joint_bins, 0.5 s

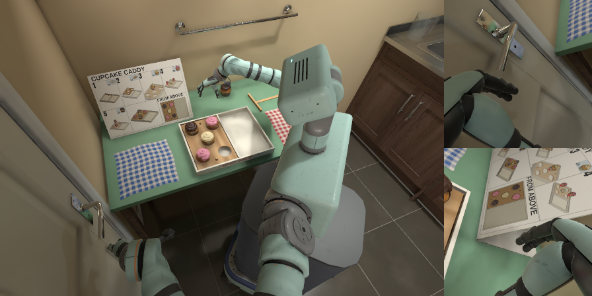R joints 32 64 -10 97 89 -82 29, 545 -379 926, 0 1 -100, 96 27 0, 76, tips 12 -5 105, 18 84 106, 3 84 105. L joints -52 96 61 127 96 -63 55, 390 403 1015, 0 0 -100, -100 0 0, 81, tips 13 10 103, 18 -89 104, 3 -90 105. Torso joints 229. Base. Camera 106 474 1717, 24 -57 -78, -91 -41 2

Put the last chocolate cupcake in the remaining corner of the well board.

110 144 155 80 141 141 94 241 128 128 128 128 128 128 128 128 128 128 128 129 128 129 127 128 255 128 128 128 128 128 128 128 128 128 127 128 128 128
